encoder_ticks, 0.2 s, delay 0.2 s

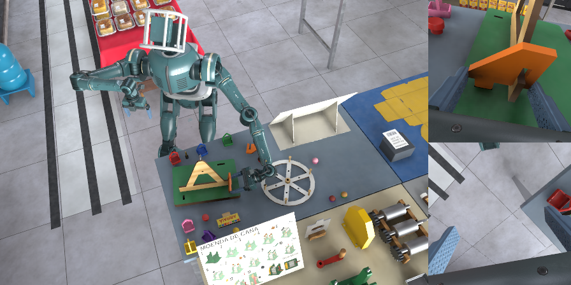R joints 108 42 -85 125 -69 96 -96, 328 -127 259, 0 0 -100, 0 100 0, 110. L joints 60 45 -75 22 -25 89 -113, 554 390 49, 28 -89 -37, -95 -30 0, 76. Torso joints 335. Base. Camera 1460 626 1631, -58 -19 -79, -20 98 -9
3278,2526,1082,3467,1263,3142,961,110,2727,2564,1200,2302,1769,3060,759,76,335,0,0,2048

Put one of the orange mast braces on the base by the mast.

3277,2526,1082,3467,1262,3142,961,110,2736,2605,1180,2392,1736,2997,791,66,335,0,0,2048
